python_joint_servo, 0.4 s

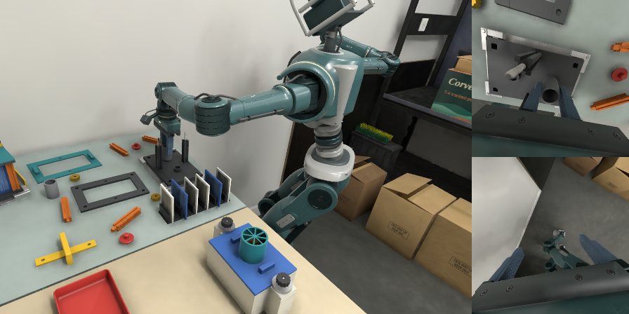R joints 88 143 -68 137 -73 103 -104, 101 -469 217, 0 0 -100, -98 -18 0, 110. L joints 82 62 -90 99 -95 83 -82, 461 323 67, 1 0 -100, 87 -50 1, 33. Torso joints 381. Base. Camera -95 1148 613, 29 -82 -49, -91 -39 11
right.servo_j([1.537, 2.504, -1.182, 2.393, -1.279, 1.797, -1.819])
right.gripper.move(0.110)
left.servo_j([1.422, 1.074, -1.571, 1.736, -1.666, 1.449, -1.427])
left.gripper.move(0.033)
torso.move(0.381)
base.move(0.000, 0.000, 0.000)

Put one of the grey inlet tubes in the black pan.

right.servo_j([1.535, 2.501, -1.179, 2.393, -1.278, 1.797, -1.815])
left.servo_j([1.406, 1.068, -1.578, 1.727, -1.677, 1.430, -1.429])
left.gripper.move(0.000)
